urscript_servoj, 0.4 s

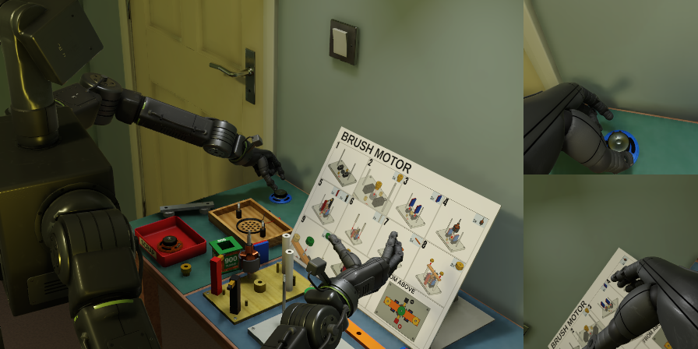R joints -6 52 -3 125 32 -6 116, 506 -220 249, 43 89 16, 90 -43 1, 81, tips 13 -10 103, 18 89 104, 3 90 105, -11 90 102, -24 88 86. L joints 77 58 -101 80 40 -31 112, 657 364 49, 39 -42 -82, -72 -69 1, 30, tips 13 -10 104, 13 -68 105, 6 -36 62, -8 -34 55, -18 -33 50. Torso joints 672. Base. Camera -99 -1059 884, 40 80 -45, 90 -45 0
servoj([-0.1038, 0.9149, -0.0490, 2.1745, 0.5557, -0.0990, 2.0327]) # right
rq_move(0) # right
set_thumb([0.013, -0.010, 0.103]) # right
set_index([0.018, 0.089, 0.104]) # right
set_middle([0.003, 0.090, 0.105]) # right
set_ring([-0.011, 0.090, 0.102]) # right
set_little([-0.024, 0.088, 0.086]) # right
servoj([1.3490, 1.0131, -1.7686, 1.3926, 0.7017, -0.5341, 1.9619]) # left
rq_move(160) # left
set_thumb([0.013, -0.010, 0.104]) # left
set_index([0.013, -0.068, 0.105]) # left
set_middle([0.006, -0.036, 0.062]) # left
set_ring([-0.008, -0.034, 0.055]) # left
set_little([-0.018, -0.033, 0.050]) # left
set_torso([0.672])
set_base([0.000, 0.000, 0.0000])

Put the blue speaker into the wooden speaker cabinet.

servoj([-0.1034, 0.9155, -0.0496, 2.1739, 0.5560, -0.0974, 2.0328]) # right
servoj([1.3182, 0.9932, -1.7572, 1.3609, 0.6588, -0.5261, 1.9991]) # left
set_thumb([0.013, -0.009, 0.104]) # left
set_middle([0.006, -0.036, 0.063]) # left
set_ring([-0.008, -0.034, 0.054]) # left
set_little([-0.017, -0.033, 0.050]) # left
set_base([0.000, 0.000, 0.0004])
